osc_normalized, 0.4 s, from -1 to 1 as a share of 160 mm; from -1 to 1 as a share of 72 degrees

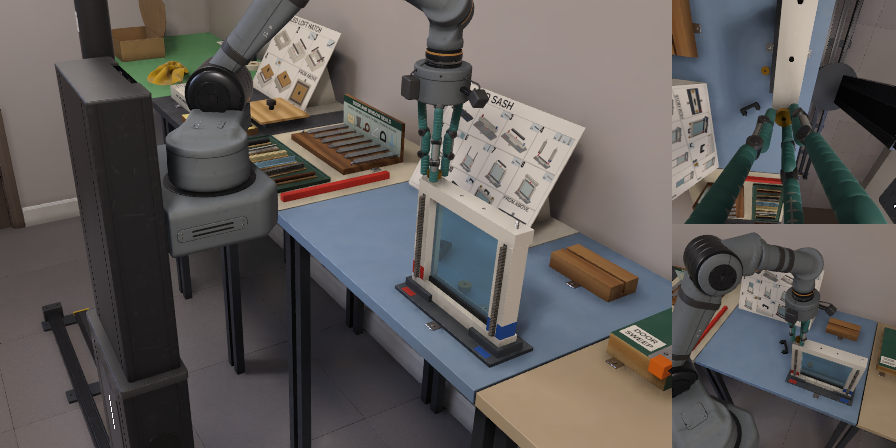R 464 -84 260, 0 0 -100, -63 -77 0, 26. Base. Camera -296 -1056 769, 44 77 -45, 87 -49 1

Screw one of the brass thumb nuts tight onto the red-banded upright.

[-0.003, 0.005, 0.001, 0.000, 0.001, 0.483, 0.36, 0.000, 0.000, 0.000]
